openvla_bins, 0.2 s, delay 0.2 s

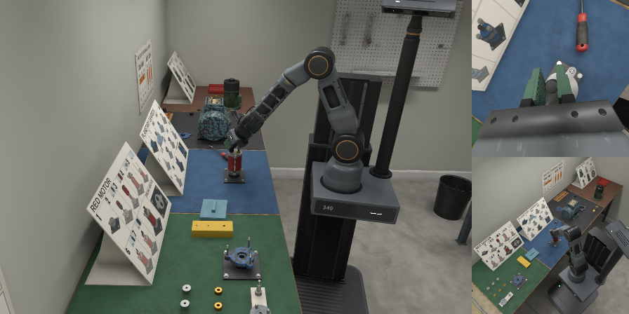R -23 -55 1630, -46 43 78, 76 -27 60, 20. Base. Camera 840, 4 -89 -45

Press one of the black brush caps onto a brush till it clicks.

128 131 130 128 128 128 0 128 128 128
